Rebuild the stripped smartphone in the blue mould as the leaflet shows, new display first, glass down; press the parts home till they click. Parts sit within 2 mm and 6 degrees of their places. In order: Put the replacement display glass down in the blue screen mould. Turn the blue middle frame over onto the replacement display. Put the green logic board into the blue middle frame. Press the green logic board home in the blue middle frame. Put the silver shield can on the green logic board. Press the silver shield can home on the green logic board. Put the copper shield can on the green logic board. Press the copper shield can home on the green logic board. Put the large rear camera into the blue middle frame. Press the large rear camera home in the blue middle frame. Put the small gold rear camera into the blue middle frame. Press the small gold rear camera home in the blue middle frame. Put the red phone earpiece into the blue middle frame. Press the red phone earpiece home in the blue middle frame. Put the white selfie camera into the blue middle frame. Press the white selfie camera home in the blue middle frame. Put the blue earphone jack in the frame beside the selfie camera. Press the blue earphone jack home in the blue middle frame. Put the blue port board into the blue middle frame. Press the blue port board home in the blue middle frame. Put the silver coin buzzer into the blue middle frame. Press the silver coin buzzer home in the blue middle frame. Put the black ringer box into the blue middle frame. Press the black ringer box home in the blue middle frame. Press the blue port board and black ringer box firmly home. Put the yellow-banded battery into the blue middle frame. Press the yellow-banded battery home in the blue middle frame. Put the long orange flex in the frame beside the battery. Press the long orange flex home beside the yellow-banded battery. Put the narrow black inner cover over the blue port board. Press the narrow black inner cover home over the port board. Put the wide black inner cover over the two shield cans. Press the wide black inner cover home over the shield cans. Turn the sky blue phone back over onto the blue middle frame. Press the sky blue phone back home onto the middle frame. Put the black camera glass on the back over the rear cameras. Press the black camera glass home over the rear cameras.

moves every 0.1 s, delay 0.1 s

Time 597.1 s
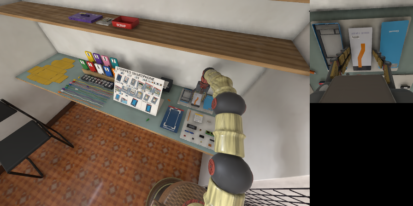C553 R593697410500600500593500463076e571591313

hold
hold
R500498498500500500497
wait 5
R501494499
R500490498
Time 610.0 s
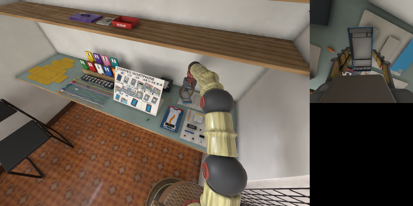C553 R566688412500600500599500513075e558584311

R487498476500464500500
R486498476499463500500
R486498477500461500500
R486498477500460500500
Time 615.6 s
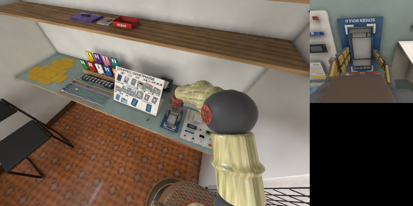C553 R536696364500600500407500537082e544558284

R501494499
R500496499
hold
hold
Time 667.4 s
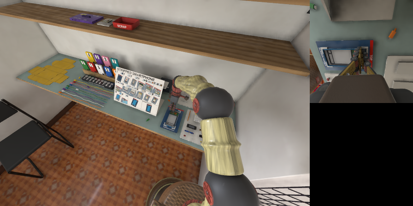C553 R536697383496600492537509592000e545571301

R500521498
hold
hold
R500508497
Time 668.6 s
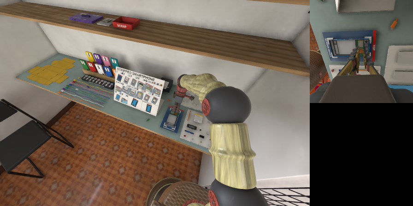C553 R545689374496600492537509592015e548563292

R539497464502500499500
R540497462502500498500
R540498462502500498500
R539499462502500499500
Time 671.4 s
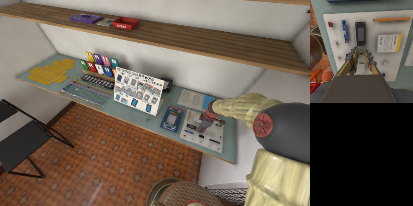C553 R584697339500600500537500593022e564551269

hold
hold
R501499499500500500487
hold
R500498499
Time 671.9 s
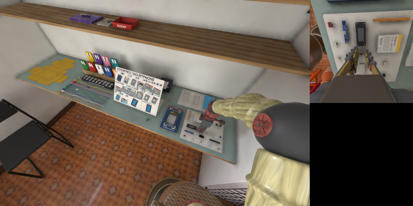C553 R584697339500600500537500593022e564551270

hold
hold
hold
hold
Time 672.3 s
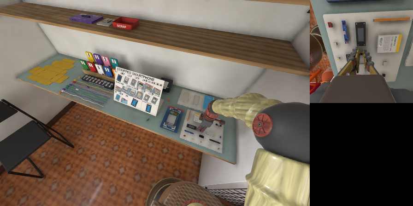C553 R583697339500600500537500593011e564551269

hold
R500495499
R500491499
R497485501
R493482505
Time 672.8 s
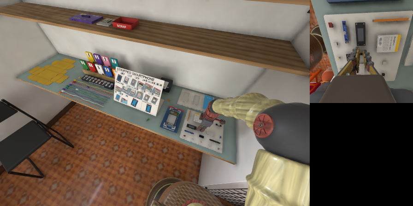C553 R583695339500600500537500593011e564550268

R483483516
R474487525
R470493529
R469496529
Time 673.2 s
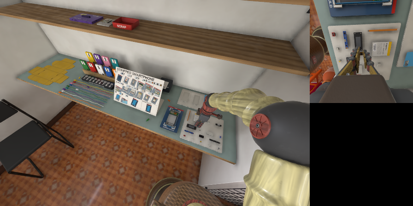C553 R576689346500600500537500593011e560549270

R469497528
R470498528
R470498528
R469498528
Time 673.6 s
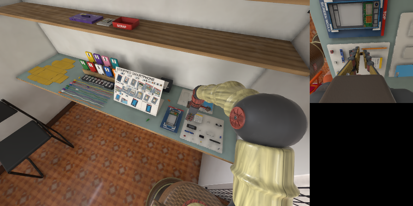C553 R563688359501600500537500593012e555553277

R469498528
R470499528
R470499528
R472500526
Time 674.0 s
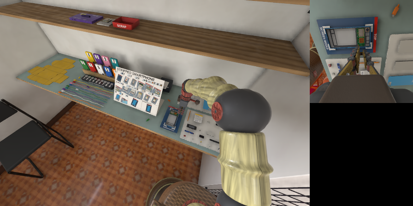C553 R549688372501600500537500593011e550558285

R478502520
R485504514
R492505506
R498505501
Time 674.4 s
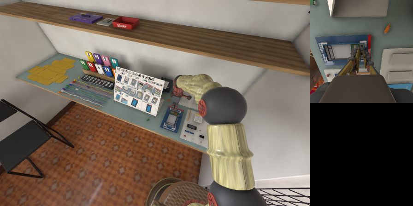C553 R540690381501600500537500593011e545564292

R501503499
hold
hold
R500499499
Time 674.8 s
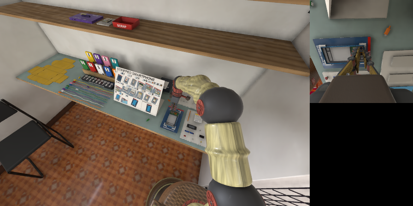C553 R539692382500600500537500593011e545565293

hold
hold
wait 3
R500501498
R500503498
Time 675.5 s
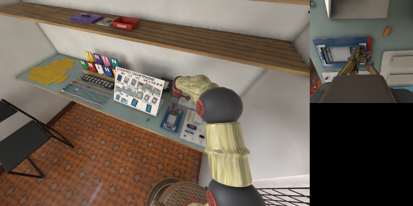C553 R539693382500600500537500593011e545565293

R501504499
R501503499
hold
R500500498
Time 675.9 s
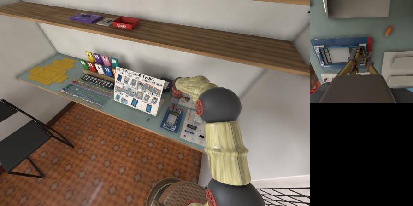C553 R539695382500600500537500593011e545566294

R500499499
R500499499
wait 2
R500498499500500500507
hold
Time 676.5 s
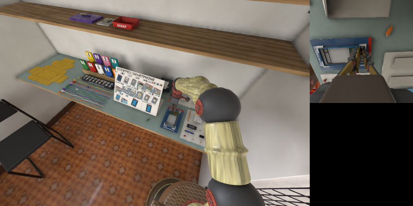C553 R539696382500600500537500593011e545566294

hold
hold
hold
hold
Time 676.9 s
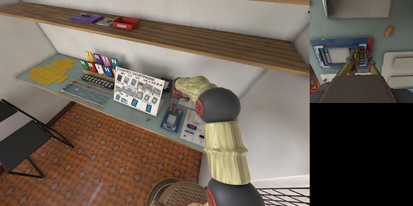C553 R539696382500600500537500593018e545567294

R501497498
R501495498
R500493499
R500492499
R500493499
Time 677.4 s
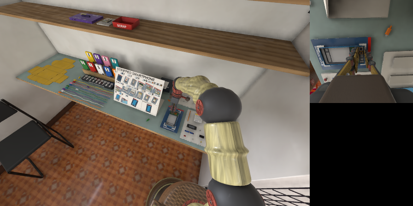C553 R539694382500600500537500593018e545566294

hold
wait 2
R500498498500500500482
hold
hold
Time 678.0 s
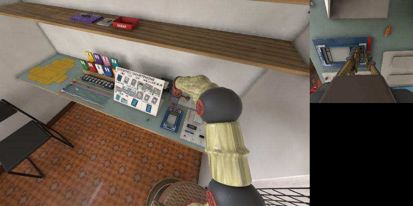C553 R539693382500600500537500593018e545565293

hold
hold
hold
hold
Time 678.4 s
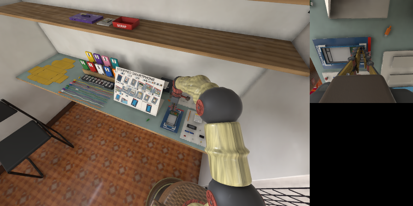C553 R539693382500600500537500593006e545565293

hold
R502498497
R503498493
R503501492
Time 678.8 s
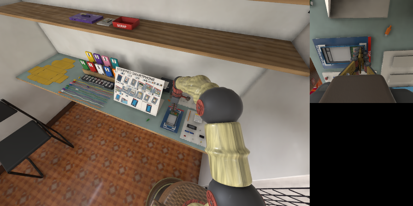C553 R539693381500600500537500593000e545565293

R502505495
R501508498
R500509500
R500509499
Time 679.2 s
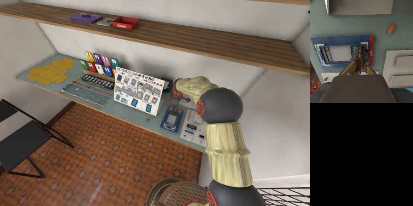C553 R540696380500600500537500593000e545566293

R500511498
R500516498
R500519498
R500521498
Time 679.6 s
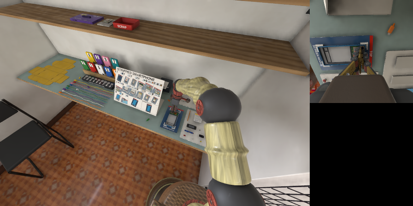C553 R540697382500600501537499593000e545567296

hold
hold
R500508498
R500495498
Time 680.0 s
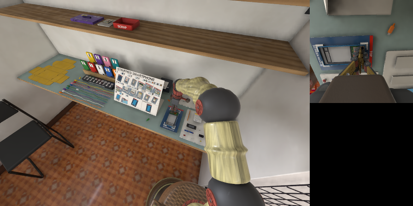C553 R540697383500600501537499593000e545568298

R500488497
R500482495501500500519
R503480486
R506483479
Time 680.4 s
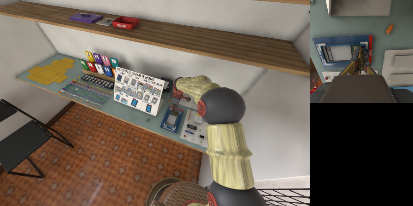C553 R540692379500600500537500593000e545564292

R508489470
R510493463
R511496458
R512497458
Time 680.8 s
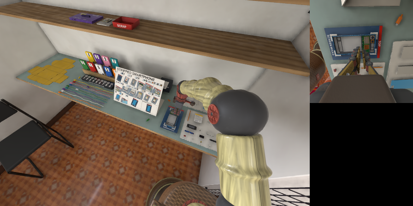C553 R544689366500600501537499593010e547556282

R512499458499500500500
R511498459
R511499459
R512498459
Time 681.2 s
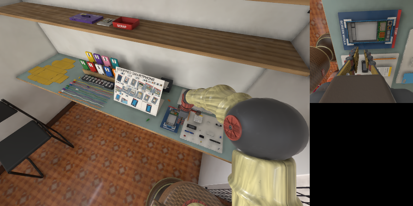C553 R548688348500600501537499593019e549550271

R512499458
R511499461
R509499468
R506500477
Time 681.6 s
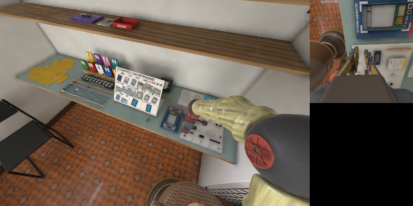C553 R553689332500600501537499593019e551544259

R503503487
R501505495
R501503499
R500501499
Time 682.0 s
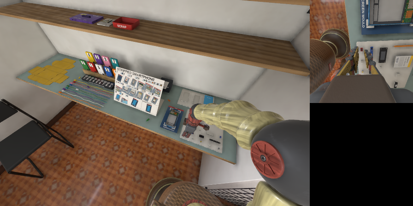C553 R554691327500600500537500593019e552544256

hold
R500499498
hold
hold
hold
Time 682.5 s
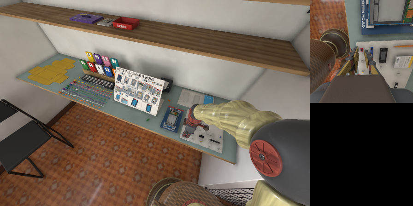C553 R554691327500600500537500593019e552544257

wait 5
R501504499
R501510499
R501511499
R501508499
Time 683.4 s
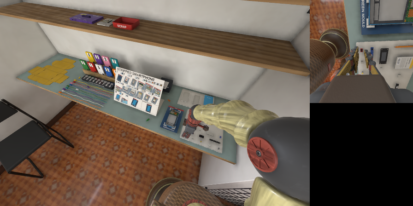C553 R555693327500600500537500593019e552545259

R500504499
R500502499
hold
R501500499
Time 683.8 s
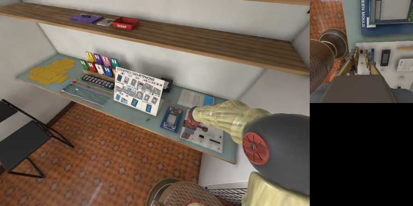C553 R555697327500600500537500593019e552546260

hold
hold
R500498499
hold
R500498499500500500489
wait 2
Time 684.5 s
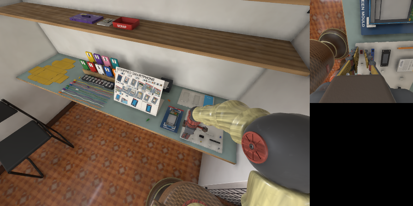C553 R555697327500600500537500593019e552546261

hold
hold
hold
hold
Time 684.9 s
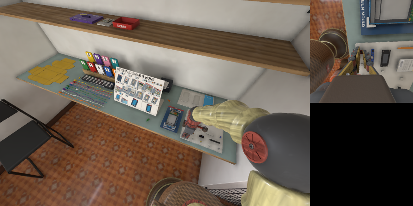C553 R555697327500600500537500593009e552546261

hold
R500495499500500500497
R500491499
R499486503
R498482509
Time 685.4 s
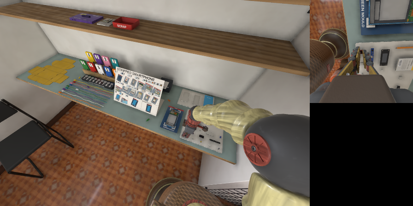C553 R555695327500600500537500593008e552546260

R496483523
R493487535
R492492542
R492496543
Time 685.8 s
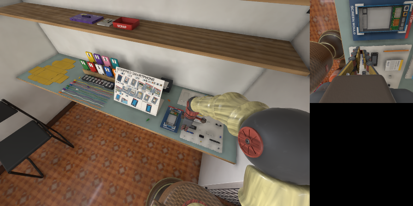C553 R552689340500600499537500593008e551546263

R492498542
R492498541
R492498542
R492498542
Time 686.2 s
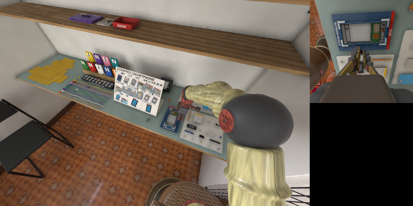C553 R549688358500600499537501593008e549552275

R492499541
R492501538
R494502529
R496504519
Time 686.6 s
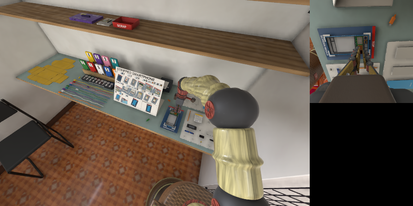C553 R545689376500600499537501593008e548560288

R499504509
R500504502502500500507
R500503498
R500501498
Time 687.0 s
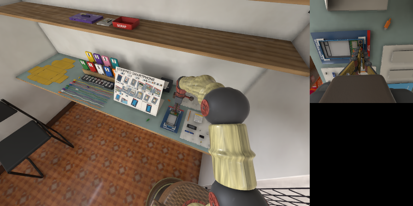C553 R544692380500600500537500593001e547564292

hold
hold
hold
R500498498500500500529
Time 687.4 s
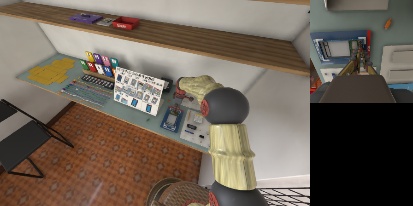C553 R544692380500600500537500593005e547564292

hold
hold
hold
hold
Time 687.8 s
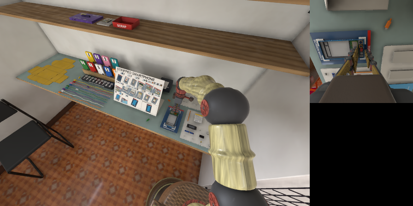C553 R544692380500600500537500593028e547564292

hold
hold
hold
hold
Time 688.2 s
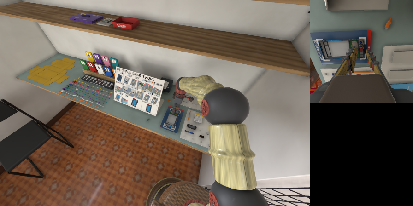C553 R544692380500600500537500593034e547564292

hold
hold
hold
R500495499
R500493499500501500466
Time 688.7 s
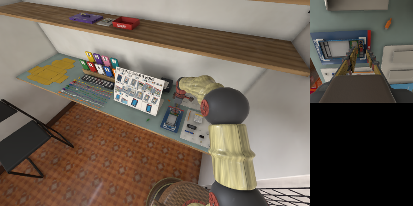C553 R544692380500600500537500593034e547564292

R500492499501508502500
R501493499502516503500
R502493500503523504500
R501493502504527506500
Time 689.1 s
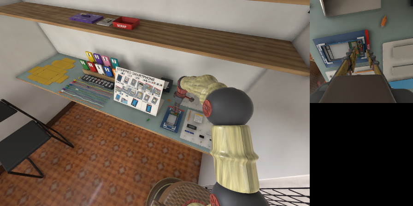C553 R544690380498600502552499585033e548563290

R502495503505531506500
R503497503506535505500
R503497504507537505500
R503497504507537504500
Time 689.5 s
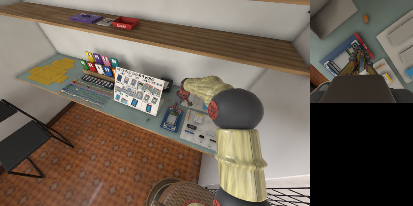C553 R545689382493599513587499550002e550560287

R503497505508537503500
R503498504508536501500
R504498503508533500500
R503498504507530500500
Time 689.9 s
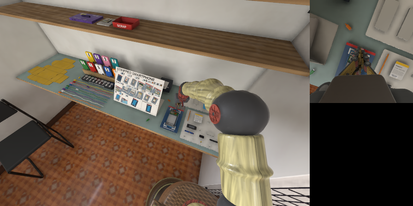C553 R546689385501596526600499497000e548557283

R503498503505525499500
R503499502504520499500
R502501501503512499500
R501503499
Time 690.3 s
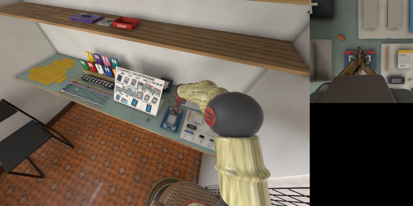C553 R547689386512594532593500464000e545558282

R500503498
hold
R500499499
hold
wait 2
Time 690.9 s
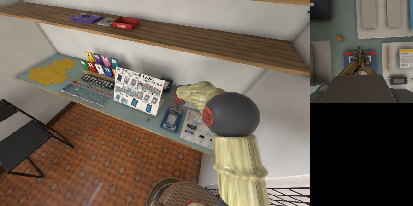C553 R547691386513594532593499463000e545559283

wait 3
R501498497
R502499494500501501500
R502499493499510501500
R502499494499519501500
R501500494498528501500
